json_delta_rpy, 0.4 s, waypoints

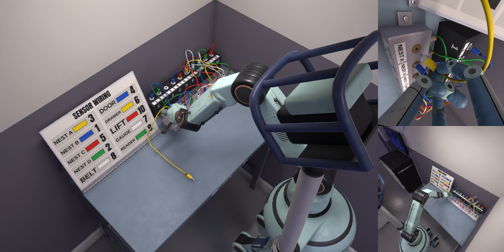R 614 60 99, 73 -26 -63, 58 -25 78, 14, tips 0 28 100, 7 -4 141, -8 -3 141. Base. Camera -89 673 1240, 41 -43 -80, -72 -70 0

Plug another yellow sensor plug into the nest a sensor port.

{"arm": {"position": {"x": 0.0, "y": 0.0, "z": -8.0}, "rotation": {"roll": -1.9, "pitch": -3.4, "yaw": 0.1}, "grip": 0.12, "thumb": {"thumb_x": 0.0, "thumb_y": -0.1, "thumb_z": 0.0}, "index": {"index_x": -17.0, "index_y": -1.2, "index_z": -10.4}, "middle": {"middle_x": 17.6, "middle_y": -2.3, "middle_z": -11.2}}, "base": {"forward": 0.5, "left": -0.1, "turn_left": 0.0}}
